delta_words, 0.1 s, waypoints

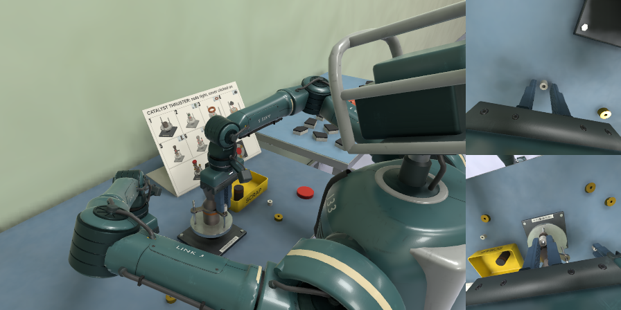R -24 536 671, 0 100 1, -64 1 -77, 14. L -238 650 629, -1 100 0, 78 0 -63, 28. Base. Camera 672, 0 50 86, 100 0 0

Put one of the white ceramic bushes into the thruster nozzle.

R down 9 tipaway 0 close 6 L down 3 tipaway 0 B500500500
